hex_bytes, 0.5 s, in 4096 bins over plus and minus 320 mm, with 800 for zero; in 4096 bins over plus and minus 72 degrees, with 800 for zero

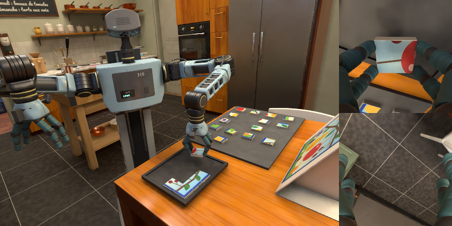R -408 266 525, 0 100 0, 100 0 -7, 112, tips 19 -66 131, 19 66 131, -19 66 131, -19 -66 131. L 79 455 719, 0 100 2, -94 0 34, 45, tips 19 30 131, 19 -31 131, -19 -30 131, -19 30 131. Base. Camera 526, -3 36 93, 100 9 0

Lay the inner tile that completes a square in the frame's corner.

7FE7FB802800800800000800800800800800800800800800800800800A228AA83E7FF7FBA12BBB800800800800800800800800800800800800800800800
